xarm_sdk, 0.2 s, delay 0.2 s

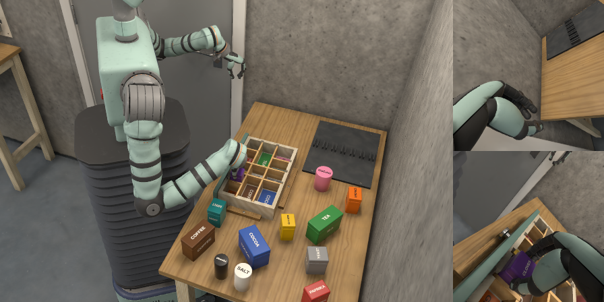R 304 -176 71, -1 1 -100, 57 82 0, 36, tips 13 15 105, 17 63 106, 3 64 105. L 408 238 187, 0 0 -100, -100 0 0, 13, tips 13 -26 105, 18 -52 106, 3 -52 105. Base. Camera 1 -1186 1136, 19 71 -68, 97 -25 1
right.set_servo_cartesian([304.1, -176.2, 70.9, 179.9, -0.7, 145.3])
right.set_gripper_position(379)
right.move_thumb(13.3, 15.1, 104.7)
right.move_index(17.2, 63.5, 105.5)
right.move_middle(3.2, 63.7, 105.4)
left.set_servo_cartesian([408.3, 237.7, 187.2, -180.0, 0.1, -90.0])
left.set_gripper_position(141)
left.move_thumb(13.2, -26.0, 104.7)
left.move_index(18.1, -52.0, 105.7)
left.move_middle(3.1, -52.0, 105.1)
base.move(0.0, 0.0, 0.0)

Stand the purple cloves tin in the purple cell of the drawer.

right.set_servo_cartesian([303.7, -185.6, 98.8, 180.1, -1.3, 144.6])
right.set_gripper_position(456)
right.move_thumb(13.3, 9.6, 104.7)
right.move_index(17.2, 69.3, 105.5)
right.move_middle(3.2, 70.1, 105.4)
left.set_servo_cartesian([408.8, 237.7, 187.0, -180.0, 0.1, -90.0])
left.set_gripper_position(143)
left.move_thumb(13.2, -26.1, 104.7)
left.move_index(18.0, -51.3, 105.7)
